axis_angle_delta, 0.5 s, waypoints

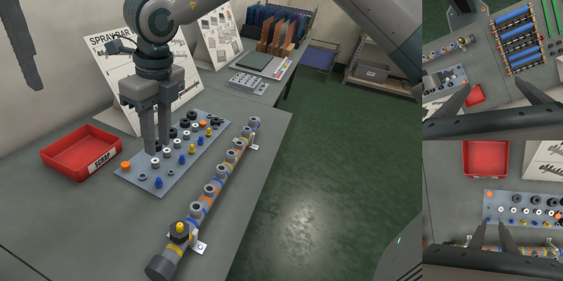R 572 -27 122, -1 0 -100, 12 -99 -1, 34. L 594 222 319, 0 0 -100, 0 100 0, 128. Base. Camera 243 244 470, 45 -65 -61, -77 -63 10

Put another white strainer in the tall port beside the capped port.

right position: 3.9 -2.3 -5.8; rotation: -0.31 -0.95 -0.10 0.4
left position: 0.0 0.0 0.0; rotation: 0.76 0.65 -0.04 0.1
base: 0.0 0.0 0.0
